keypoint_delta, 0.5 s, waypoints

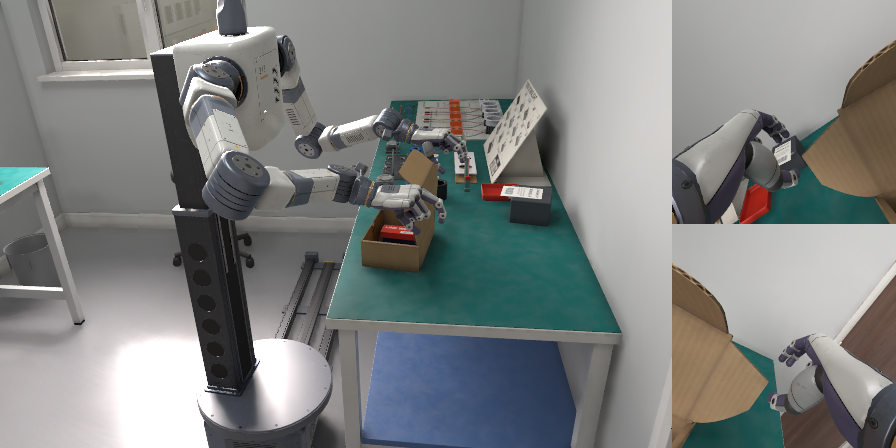R 176 581 1162, 58 81 -7, 78 -57 -26, 51, tips 15 14 124, 23 80 126, 6 80 125, -10 40 66, -22 39 60. L 297 580 1527, 50 82 -29, -78 57 26, 51, tips 15 -13 124, 24 -80 126, 6 -79 126, -10 -41 66, -22 -39 60. Base. Camera 764, -2 44 90, 100 6 0

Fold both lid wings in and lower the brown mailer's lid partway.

R502500521496503501503498498t500500500i500500500m500500500r500499499l501501500 L491500481496503501503498499i500500500m500500500r500500500l501500499 B500500500
